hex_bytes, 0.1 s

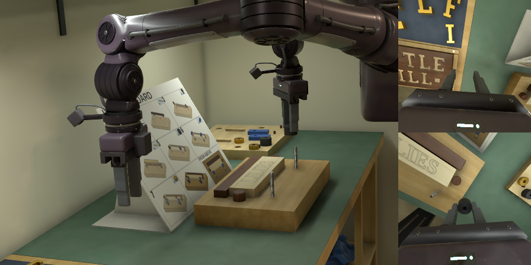R 210 377 1659, 0 100 1, -26 -1 96, 33. L -149 368 1139, 0 100 0, 30 0 95, 42. Base. Camera 514, -1 22 97, 100 6 0

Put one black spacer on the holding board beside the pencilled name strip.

8487027EA800800800FFF8008008008008008009E2800800800
